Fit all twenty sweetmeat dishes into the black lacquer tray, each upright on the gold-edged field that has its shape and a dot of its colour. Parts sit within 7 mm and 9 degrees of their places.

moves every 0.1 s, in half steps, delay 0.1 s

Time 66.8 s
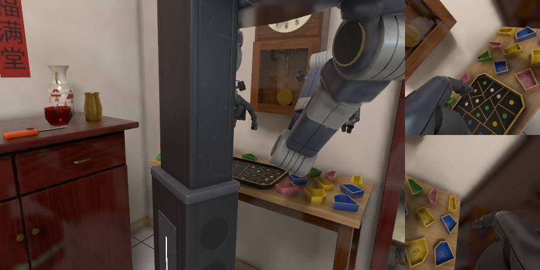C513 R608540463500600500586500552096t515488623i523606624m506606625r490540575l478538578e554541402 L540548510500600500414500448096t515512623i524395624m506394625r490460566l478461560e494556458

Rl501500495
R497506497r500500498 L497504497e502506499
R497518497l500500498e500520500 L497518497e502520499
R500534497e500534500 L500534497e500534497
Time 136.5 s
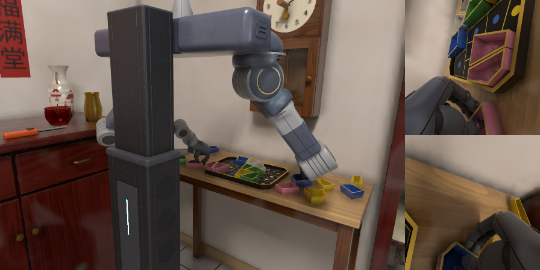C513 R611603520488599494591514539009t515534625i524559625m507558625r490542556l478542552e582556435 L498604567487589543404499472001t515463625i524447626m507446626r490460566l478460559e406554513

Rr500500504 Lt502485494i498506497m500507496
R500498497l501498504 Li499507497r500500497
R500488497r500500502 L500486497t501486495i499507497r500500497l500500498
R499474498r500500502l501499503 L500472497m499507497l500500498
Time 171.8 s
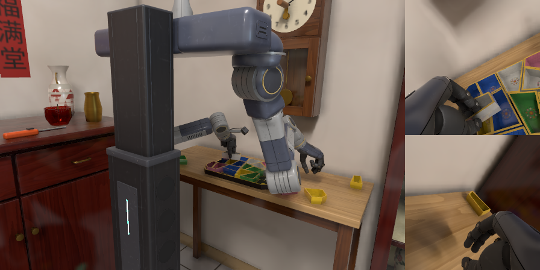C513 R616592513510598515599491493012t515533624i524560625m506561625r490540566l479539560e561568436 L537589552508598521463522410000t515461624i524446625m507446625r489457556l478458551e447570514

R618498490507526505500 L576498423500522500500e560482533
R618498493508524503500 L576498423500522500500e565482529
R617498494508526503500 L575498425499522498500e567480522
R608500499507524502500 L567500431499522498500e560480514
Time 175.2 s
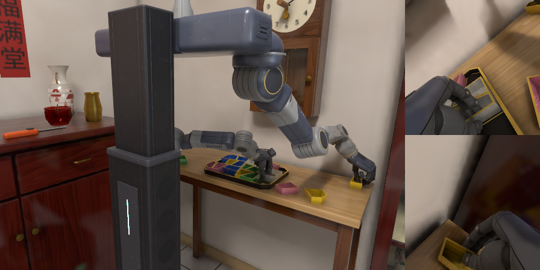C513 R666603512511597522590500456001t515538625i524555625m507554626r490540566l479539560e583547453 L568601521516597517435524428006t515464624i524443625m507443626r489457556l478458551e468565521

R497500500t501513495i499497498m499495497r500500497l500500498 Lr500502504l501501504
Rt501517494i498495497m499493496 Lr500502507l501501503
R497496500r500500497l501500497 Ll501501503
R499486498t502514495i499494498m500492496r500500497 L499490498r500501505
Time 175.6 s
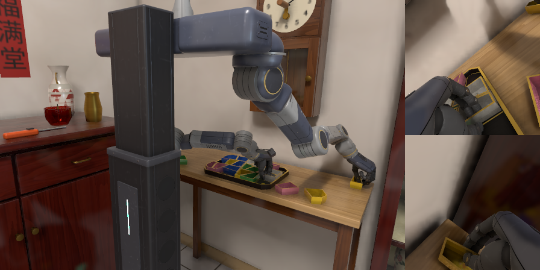C513 R666603512511597522589500455000t515540624i523555625m506554625r490540564l479539558e583547454 L568601521516597517435524428012t515467624i524439625m507439626r490459561l478460555e468565521

R499472498l501501497 L499478498
R497458500r500500497 L497470500l500500502
R496452498500498500500 L497468500
R490454498500488500500t501514495r499500497l500500498 L499472496498510501500
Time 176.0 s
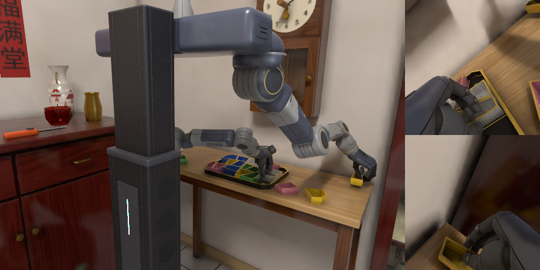C513 R666598512511597522589500455000t515540624i524554625m507554625r491540561l480540555e584547453 L568598521516597517435524428012t515467624i524439625m507439626r490460566l479461558e469564522

R485462497500476500500 L502478490498524501500
R478474496500460500500 L507484483497542503500e481492524
R468482493500446500500r500501498l500501498e490534448 L511490480497554505500e480484535
R459490496500440500500e487532445 L515494474497562505500e486476542
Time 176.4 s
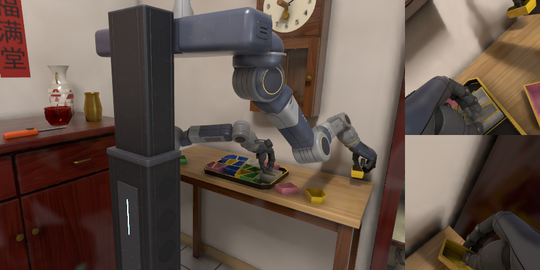C513 R663590511506597523596500472000t515540624i524554625m507554625r490540558l479540553e582552447 L569593519517598513423522440012t515467624i524439625m507439626r490460566l478461559e467563525

R455494497500436500500 L515496468497566505500e495466549
R454498495501434502500 L517498467497566505500e509454556
R454498495501434502500r500502499l500501499 L518500466498566507500
R454498495500434500500 L518500466499568508500
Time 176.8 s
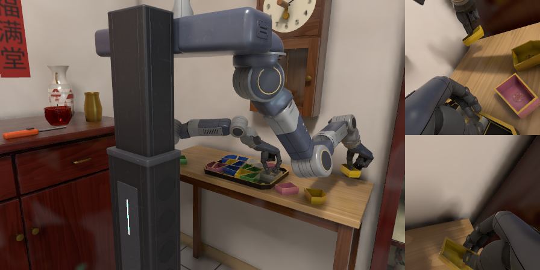C513 R653589511494597524598501520000t515540624i524554625m507554625r490541557l479541551e579558436 L573592512516599503403516484012t515467624i524439625m507439626r490460566l478461559e466556535

R454498495498434501500 L518498466501568507500
R455498497498434501500 L519498467500566506500
R453498498500432500500 L519500467501566507500
R452498497500432500500 L518498466502566506500
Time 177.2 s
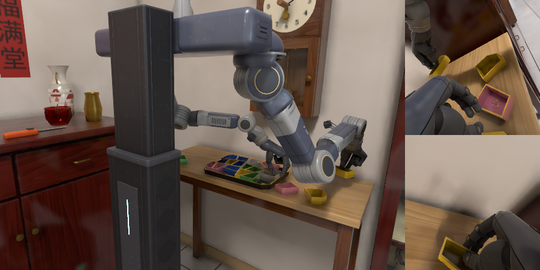C513 R643589510483597518576501565000t515540624i524554625m507554625r490543556l478542551e579559430 L577593504510599497406510534012t515467624i524439625m507439626r490460566l478461559e476542545

R452498497498434501500 L518496463504568505500
R452498497498434501500 L518498463504568505500
R451498498500434500500 L518498463504568505500
R451498498500434500500 L515502466505566503500
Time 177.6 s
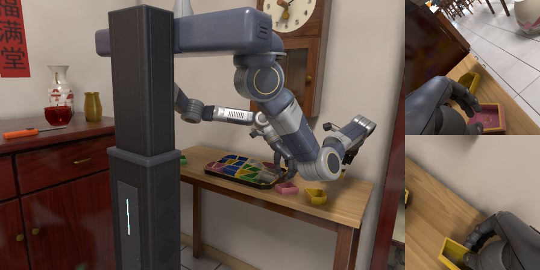C513 R633589509477597507535502594000t515540624i524554625m507554625r490543556l478542551e582557430 L582592497503600497434504575012t515467624i524439625m507439626r490460566l478461559e491536541

R451498498498434501500 L512506471506560500500
R453500498497436500500 L506514479504546499500
R459502499499442498500 L502522487503532500500
R470506499500456500500e520476520 L499518496503516500500
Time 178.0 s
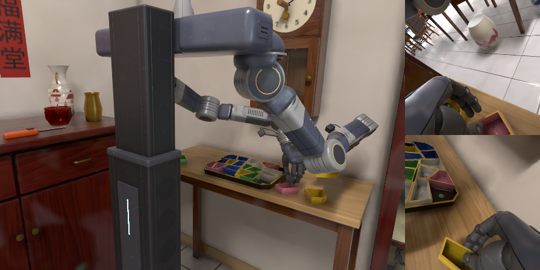C513 R623589508476597494486503599000t515540624i524554625m507554625r490543556l478542551e587552434 L585594491500600499473501596012t515467624i524439625m507439626r490460566l478461559e506532529

R482512500500470500500
R489508499500484500500 L497500500500500500500
L497498500
hold
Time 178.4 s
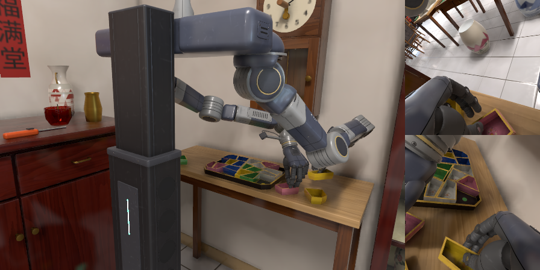C513 R618591508479597488461502592000t515540624i524554625m507554625r490543556l478542551e589549437 L585597490500600500480500598012t515467624i524439625m507439626r490460566l478461559e509531525

hold
R496510495500498503500 L497502497
R495522494501494504500 L496506495502500499500
R496524495 L496510495
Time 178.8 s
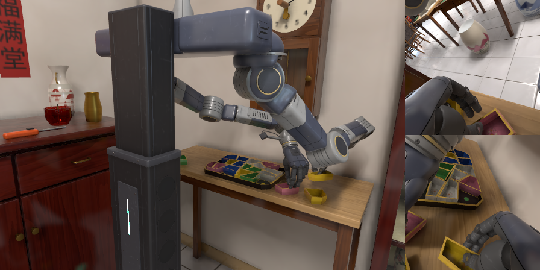C513 R618593507477597488460502592000t515540624i524554625m507554625r490543556l478542551e589549437 L585597490500600500480500598012t515467624i524439625m507439626r490460566l478461559e509531525

R497520500 L497512500
R497522500 L497514500
R497526500 L496514498
R496526498 L494512500
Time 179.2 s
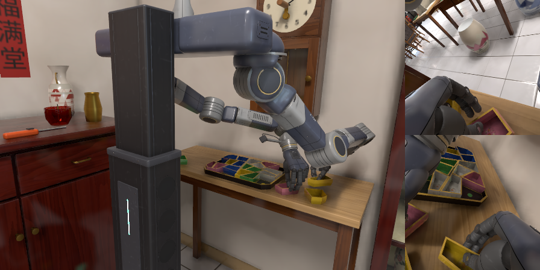C513 R618599507477597488459501591000t515540624i524554625m507554625r490543556l478542551e589549438 L585600490500600501480499598012t515467624i524439625m507439626r490460566l478461559e509532524

R496520498t501511497i499495499m499495498 L496506501t500496500i499504500m499505500
R497510500t500504499i500498499m499498499 L497502500t500495500i500505500m499506500
Rt500499500i500501500m500501500 Li500505500m500506500
R499498498500500500500t500498500i500502500m500502500 Lt500495500i500506500m500506500
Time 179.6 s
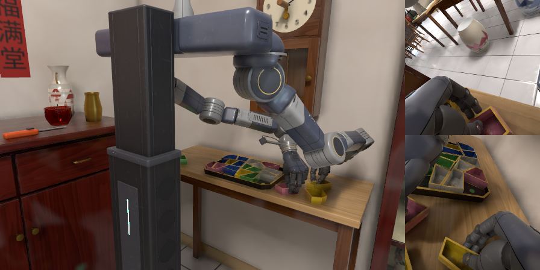C513 R618603507477597488459501591000t515539625i524555625m507554625r490543556l478542551e588549438 L585602490500600501480499598005t515464624i524443626m506444626r490460566l478461559e509533523

Rt500497500i500504500m501503500 Lt500496500i500506500m500505500
Rt500496500i500504500m501504500 Lt500499499i499501499m500502499
Rt500496500i500504500m500505500r500500503l500499504 Lt501494497i499502498m500503497r500500499
Rr500499504l500499503 Lt501488495i498504497m499505496r500500497l501499498
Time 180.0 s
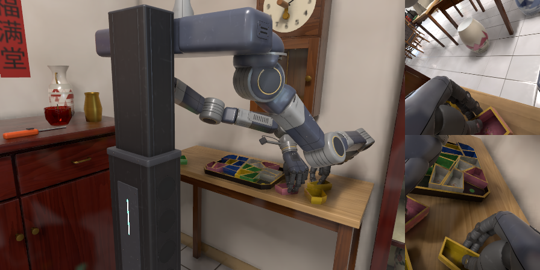C513 R618603507477597488459501591008t515536625i524559625m508558625r490543556l478542551e588549439 L585602489500600501480499598001t515463625i524447626m506447626r490460566l478461559e509533523

Rm499502500r500498507l501498506 Lt502485495i499505498m499506497
Rr500499504l500500503 Lr500500497l501499497
Rt500499500m499500500r499501504l500500503 L497496500t502488496m500506497r500500497
R497486500r500500502l500500502 L497484500t501488496i499506498l500500498e502488506
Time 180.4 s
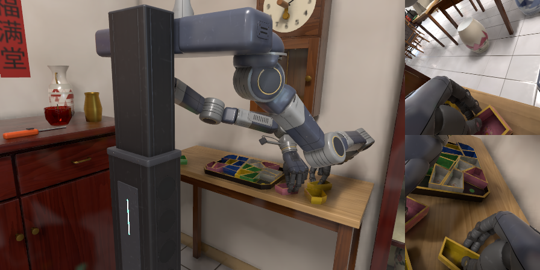C513 R618603507477597488459501591012t515534625i524560625m507561625r490541562l478540556e588549439 L585602490500600501480499598000t515460624i524446625m506447625r490460563l479460556e509533523

R497472500r500500502 L496472498r500500497l500500498e501484513
R497460500 L496460498
R496458498502500499500r500499501l500500501 L496450501500498500500r500499497l500499498
R496466498505502493500r500499501 L491454508500488500500
